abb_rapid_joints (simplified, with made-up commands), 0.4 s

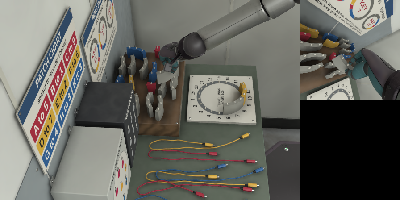R joints -34 44 -27 87 -38 39 79, 643 32 135, -1 -22 -97, 78 -61 13, 4, tips 15 33 124, 16 59 125, 7 45 63, -10 42 56, -22 42 51. Torso joints 708. Base. Camera 522 1101 1064, 13 -69 -71, -99 -12 -7
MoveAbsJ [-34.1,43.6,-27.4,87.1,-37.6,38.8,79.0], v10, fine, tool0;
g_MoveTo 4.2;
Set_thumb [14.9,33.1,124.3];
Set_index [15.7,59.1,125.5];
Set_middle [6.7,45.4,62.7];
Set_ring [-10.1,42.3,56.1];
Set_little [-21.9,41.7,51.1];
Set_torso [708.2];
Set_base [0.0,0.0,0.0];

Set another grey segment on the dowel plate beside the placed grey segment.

MoveAbsJ [-39.9,45.6,-30.0,86.3,-30.4,55.1,92.4], v150, fine, tool0;
g_MoveTo 0.0;
Set_thumb [16.1,45.4,120.6];
Set_index [17.6,46.9,121.5];
Set_middle [6.6,45.5,62.7];
Set_ring [-10.5,41.8,56.5];
Set_little [-21.5,41.8,51.2];
Set_base [0.1,0.1,0.0];
